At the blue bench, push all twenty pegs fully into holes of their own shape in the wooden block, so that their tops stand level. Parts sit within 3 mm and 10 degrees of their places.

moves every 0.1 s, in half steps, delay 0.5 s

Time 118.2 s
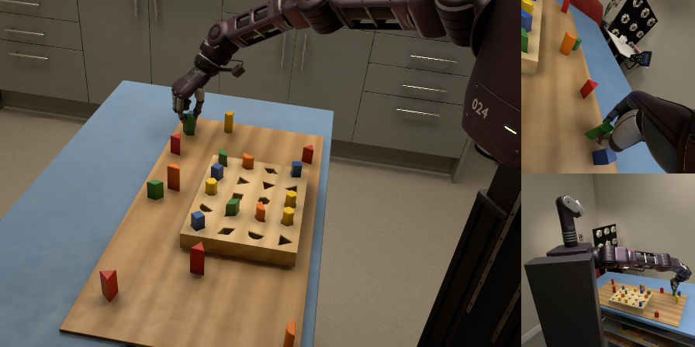C535 R466655520500600500417500444007t513525605i513552606m505537562r492534556l482533550e535579507

R511424467500484500500m500500497l501500498e534456538
R520432442500478500500r500500498
R525448417500474500500m500500497r500500498l500500498
R529468401500472500500
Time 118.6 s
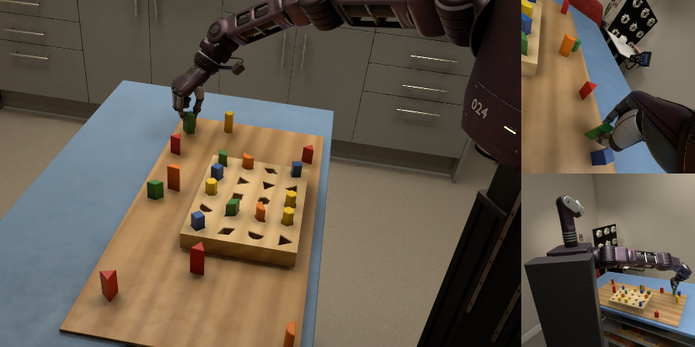C535 R466652520500600500417500444005t513525604i513550605m505537560r492534554l482533549e535577508

R531484395498472499500m500500498r500500498l500500498
R532492392498472499500m500500498r500501498
R533494394498472499500
R534494392500472500500
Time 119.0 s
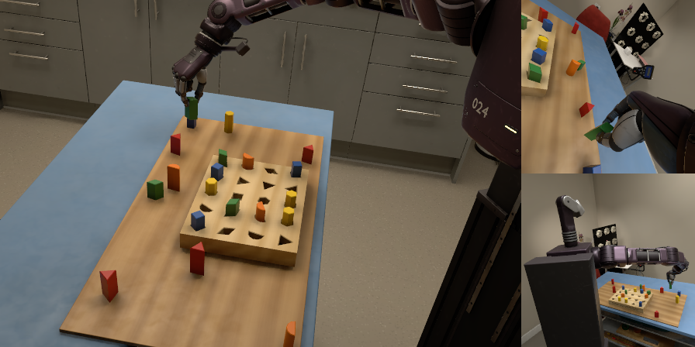C535 R469639512500600501425500434005t512526604i513550605m506537557r492533551l483533546e542568515

R534496392500472500500
R532494392498472501500m500501499r499501499l500501499
R532494392498472499500
R532494392499472498500
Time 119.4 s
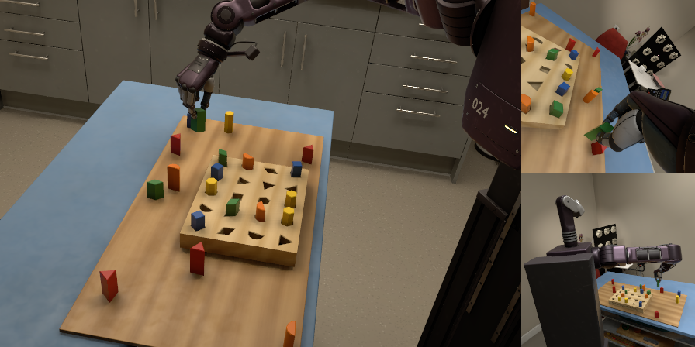C535 R475636491500600500440500420005t512526604i513550605m506537554r492534549l482533544e546563518

R532494392500472500500
R533494394500472500500e462514472
R533496394500472500500r500501499l500501499
R533502394500472500500
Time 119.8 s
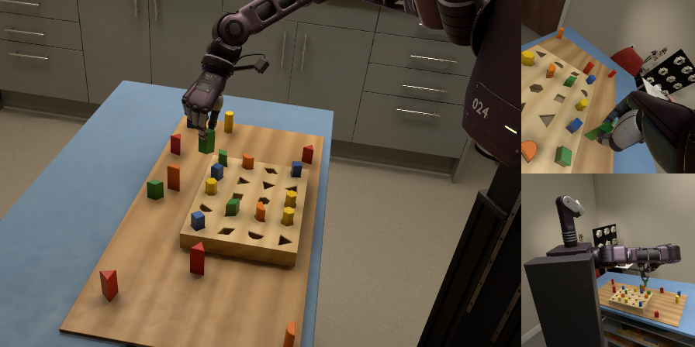C535 R482635468499600500457500410005t512526604i513550605m506538553r492535548l482534544e545564517

R532512398499474498500
R526528419498480499500
R519542440498484501500
R511542467
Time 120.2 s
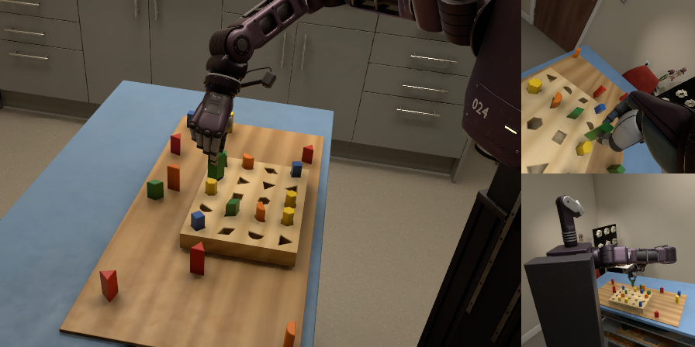C535 R489634446500600500476500403006t512526604i513550605m506538553r491535548l482534543e538567513

R505534488500496500500
R504520499
R502506499
hold
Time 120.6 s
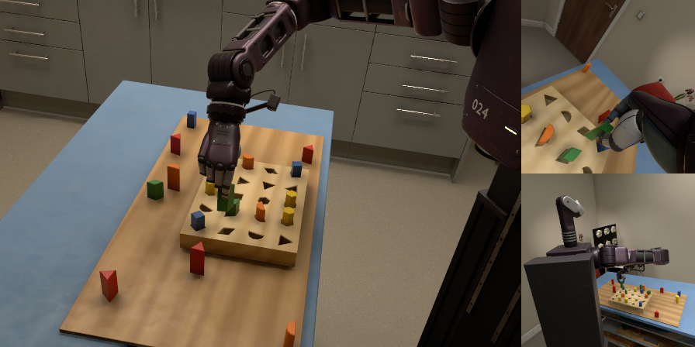C535 R494638428500600500493500400006t512526604i513550605m506538553r491536547l482535542e529573504

hold
R501500498500502500500
R502504499500506500500
R504506499
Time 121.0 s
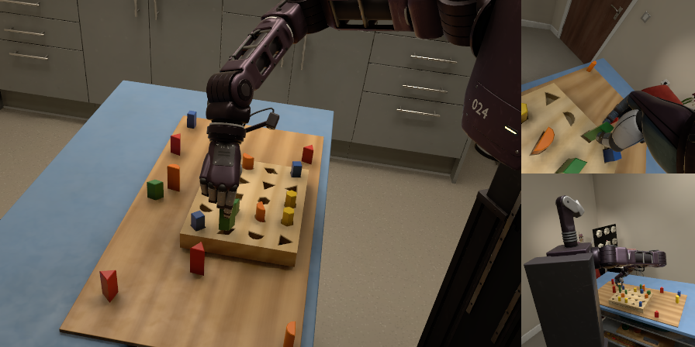C535 R495644425500600500496500400006t512526604i513550605m506538553r491536547l482535542e527577500

R502508499
R501510498
R501512498
R502512499
R502512499
R501510498
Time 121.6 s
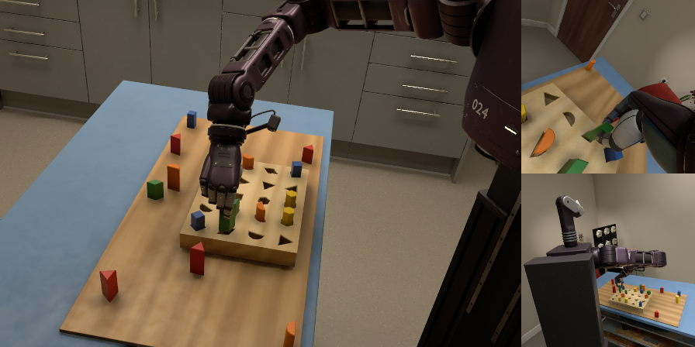C535 R495645425500600500494500400006t512526604i513550605m506538553r491536547l482535542e527577500

R501510498
R502510499
R502512499e498496499
R501512498e497498497
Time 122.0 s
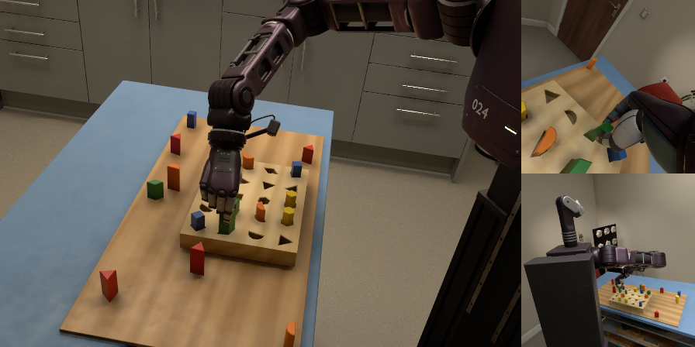C535 R495647425500600500494500400006t512526604i513550605m506538553r491536547l482535542e527578500

R501510498
R502508499
hold
hold
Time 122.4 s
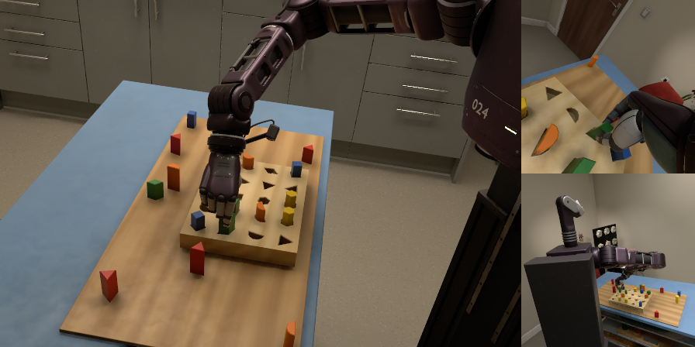C535 R495650425501600500494500400006t512526604i513550605m506538553r491536547l482535542e527580499

Rt502509497i502491497
R501498498t501503499i501497499
R501496498t500499500i500501500
R504494499t500497500i499503500
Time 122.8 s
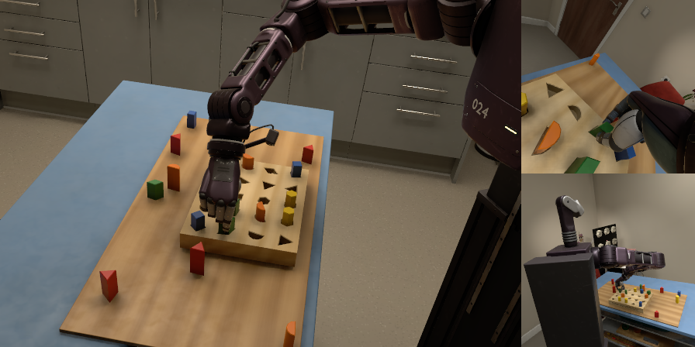C535 R495652425500600500494500400006t512526604i513550605m506538553r491536547l482535542e527580498

R502498499t500495500i499505500
Rt500491500i499510500m500498503r500500503l500499503
R501500498t500495500i500508500m500499503r500499503
R503494497500502500500i500504500m500499506r500498506l501498505
R505478494498506501500m500500505r500499503l500499502
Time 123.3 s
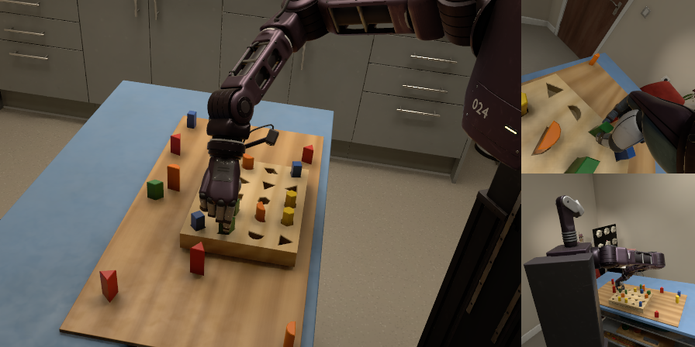C535 R495652425500600500494500400007t513525604i514551605m506538553r491536547l482535542e527580498

R507462488500512500500m500500505r500500503l500500501
R519460467502528499500r500500502l500500501
R530468447502544499500
R535476431500556500500m499500501r500500502
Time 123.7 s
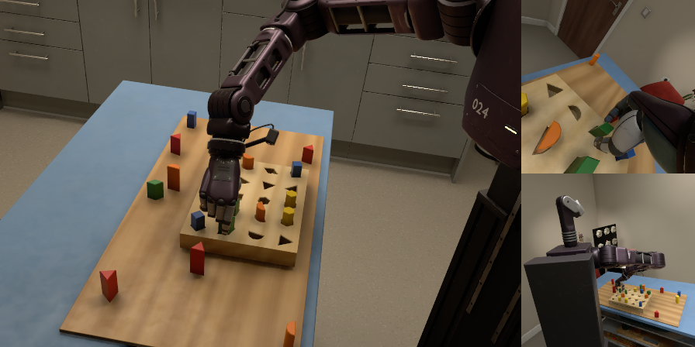C535 R495652425500600500494500400017t513518604i513559606m506537555r491536548l482534544e527580498

R539484423500564500500l500500501
R539490421501568502500m500500501r500500501l500500501
R541494414499574502500l501500501
R537496422499568502500l501500501
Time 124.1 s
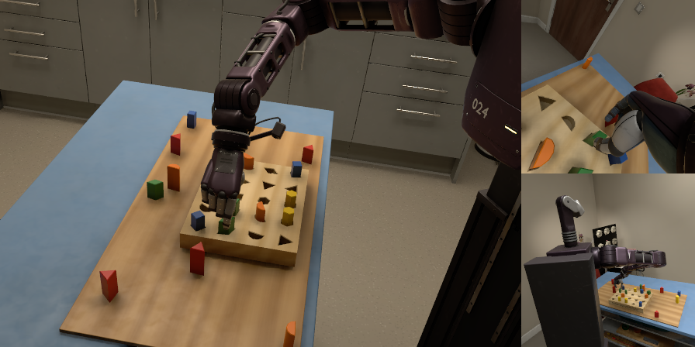C535 R497646422501600500483500401019t513518604i513561605m506537561r492534553l482533547e527577499

R528496441498552501500
R521498460500534500500e479512437
R524500461499526498500e448452430
R520500463502526499500e422396409
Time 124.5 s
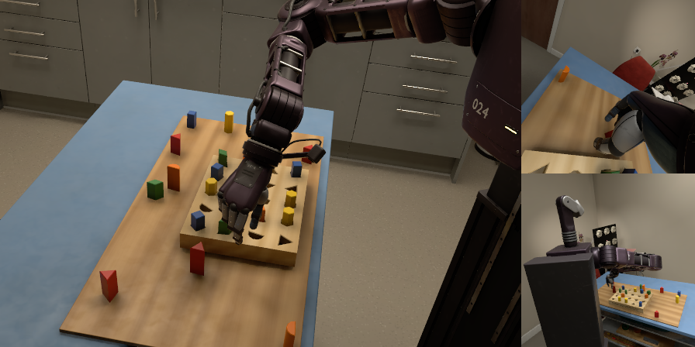C535 R504642408501600501444501417019t513518604i513561606m505536562r492534555l482533549e525585492

R517500466502528499500e424364385
R521500458502540499500e445344333
R527502446504554499500e484354290
R531506436504562501500e524396294
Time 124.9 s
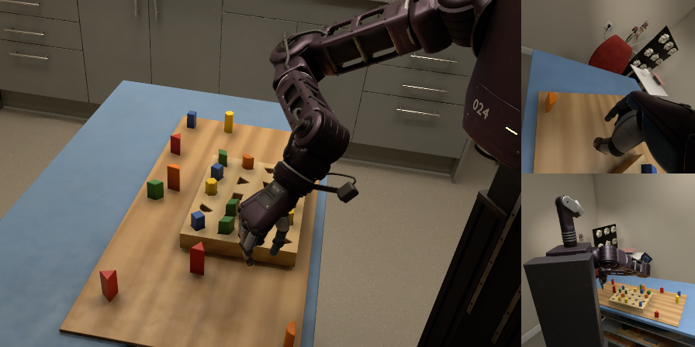C535 R511641395500600499417500445019t513518604i513561606m505536562r492534555l482533550e522596476

R536516431502560501500e550454326
R531526445502546499500e548498383
R520532469500526500500e530516439
R509528489e514526477
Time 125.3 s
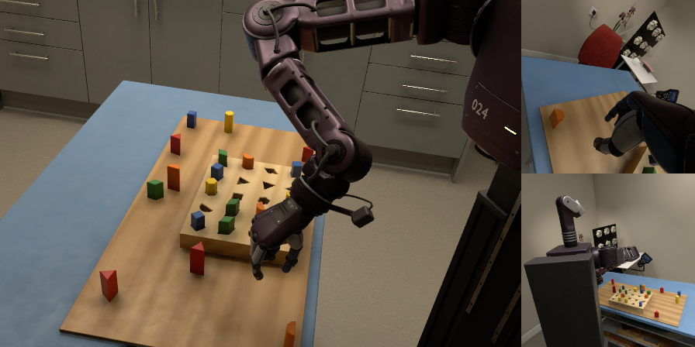C535 R515642387501600498407500464019t513518604i513561606m505536562r492534555l482533550e507571451

R504516499e503514495
R502502499499500498500e499502502
hold
hold
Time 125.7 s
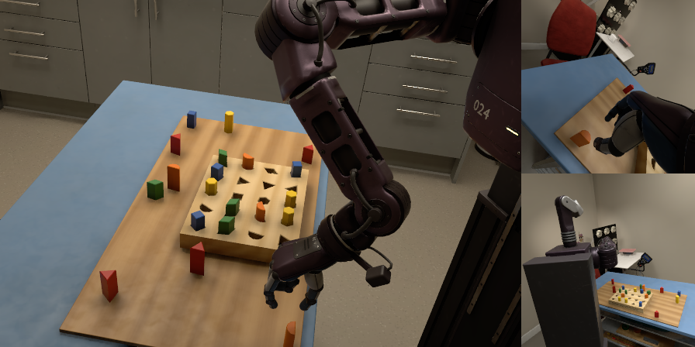C535 R520645374499600500400499503019t513518604i513561606m505536562r492534555l482533550e515559416

hold
R502500499
hold
R502502501
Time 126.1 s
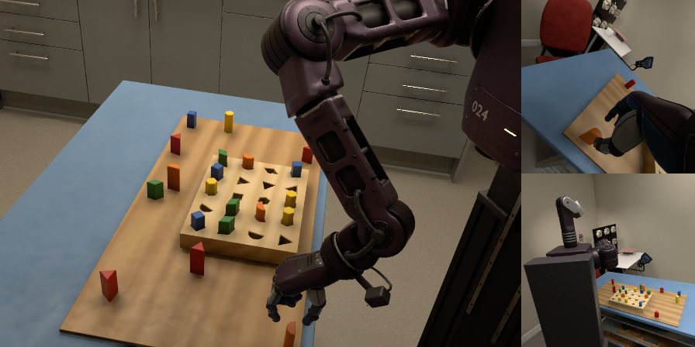C535 R521649373500600500400500507019t513518604i513561606m505536562r492534555l482533550e516562413

hold
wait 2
R502522499t500504500i500494500
R502542499501502502500
R502538499t500504500i500494500e506538498
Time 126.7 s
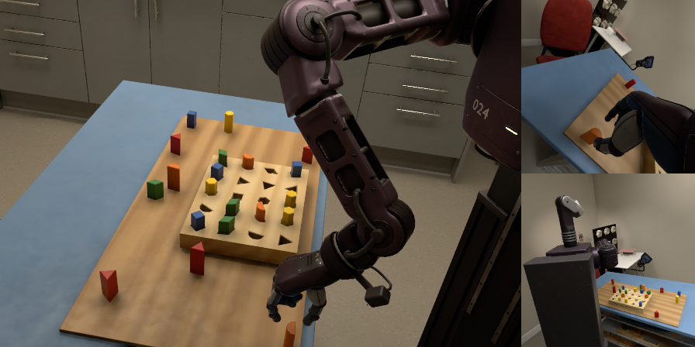C535 R522649372500600500400500507019t513518604i513561606m505536562r492534555l482533550e516562413

R501520498t500504500i500494500e501524504
R502508499500500500500i500494500
Rt500504500i501494500
Rt500504500i501494500
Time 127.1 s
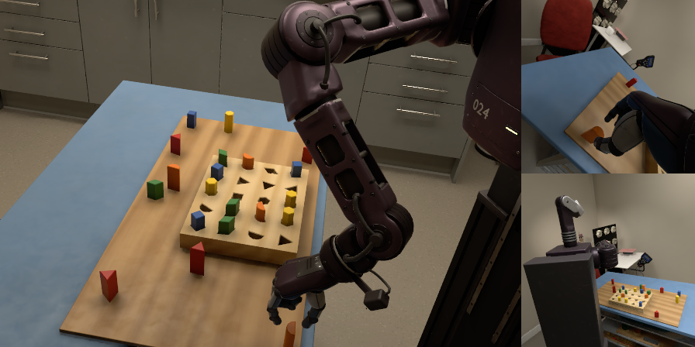C535 R522652373500600500400500507015t513519604i513558606m505536562r492534555l482533550e516563413

Rt500504500i501494499
Rt500502499
R500496500t500507498i501492497m500500498r500500499l500500499
R498484509500496500500t501512496i502489495m500500497r500500497l500500498
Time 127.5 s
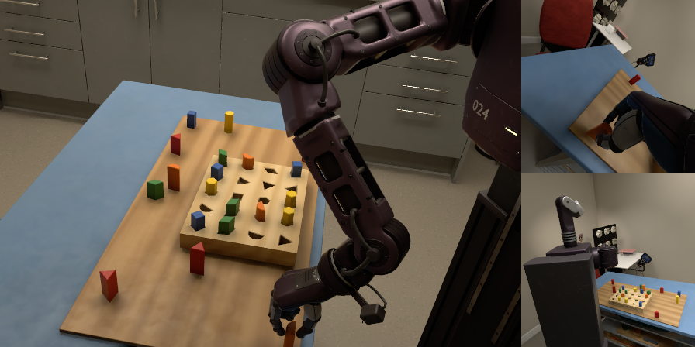C535 R522656373500600500400500508007t513524604i513550606m505537563r492534555l482533550e517569413

R496472522500488500500i502489495
R487468548500468500500t502513497i502488496m500500497l501500498
R480470571500448500500r500500498l501501498e458454590
R476474587500434500500m500500497r500500498e457462622
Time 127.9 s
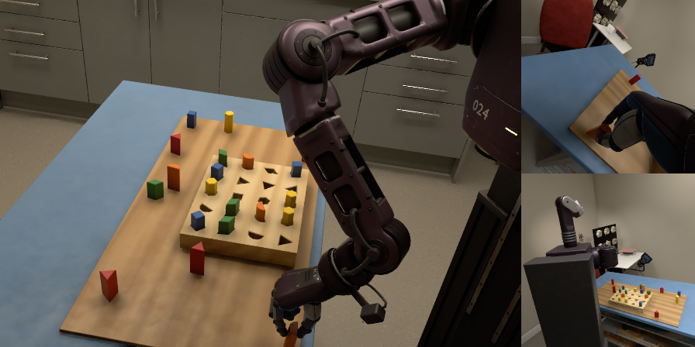C535 R522656373500600500400500508005t513524605i514547606m505537562r492534555l482533550e517569413

R478478592500428500500i502487495r500500498l500500498e464470649
R478482594502426499500e477478674
R478482592499426498500t501512496m500500498r500500498l500500498e500484688
R476482593500426500500e522478683
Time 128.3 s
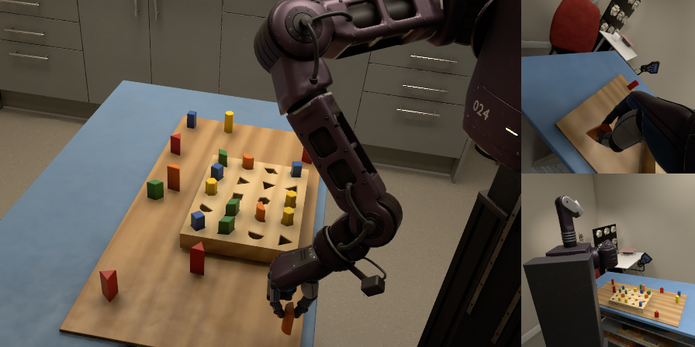C535 R519651379500600500400500492003t513526604i514547606m506537559r492534552l482533547e513564419

R478484592500428500500e542478673
R480490585500436500500i502488495m500500498r500501498l500501499e552490645
R481496575499448498500e553502613
R485504553500468500500e538508570
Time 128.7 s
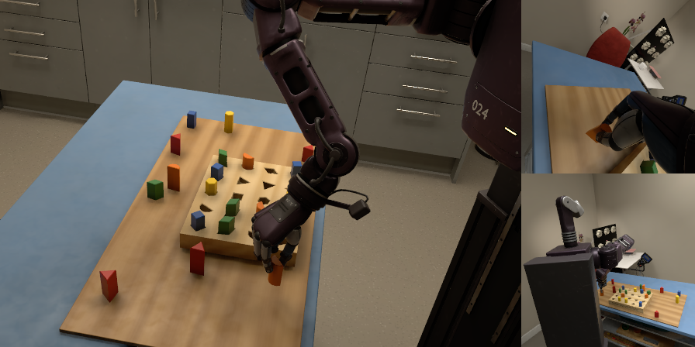C535 R514647399500600501417500444003t513526605i514547606m506537556r492534550l482534545e506557448

R490510528500486500500e518506532
R495510512
R499504502
hold
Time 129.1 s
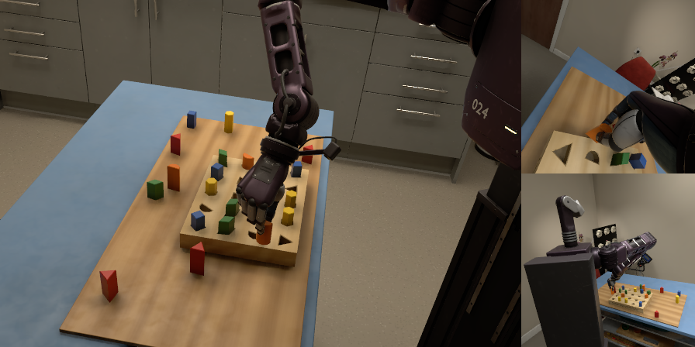C535 R510644418500600500453500411003t513526604i514547606m506537554r492535548l482534543e513554483

hold
hold
hold
hold
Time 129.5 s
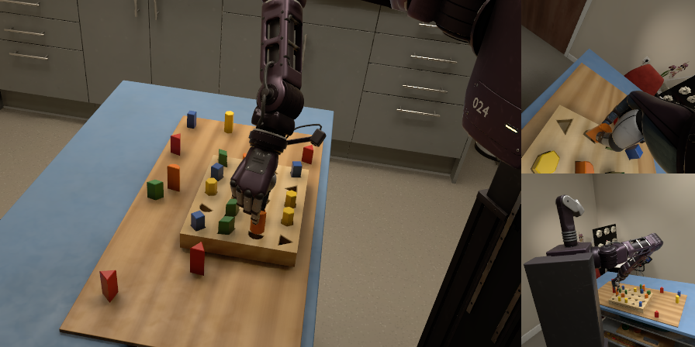C535 R508645423500600500463500407003t513526604i514547606m506537553r492535548l482535543e518555492

R501498496
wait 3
R501502498500498500500
R501504496501496502500
R501506496501496502500
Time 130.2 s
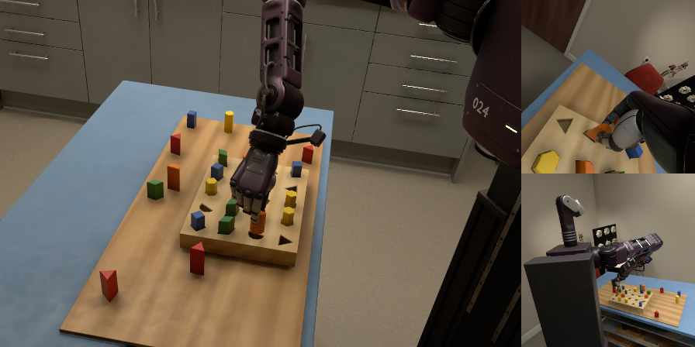C535 R508646423500600500463500407003t513526604i514547606m506537553r492535548l482535543e518555492

R501510498
R502512499
R502512499e501514504
R501510498
R501510498e504514505
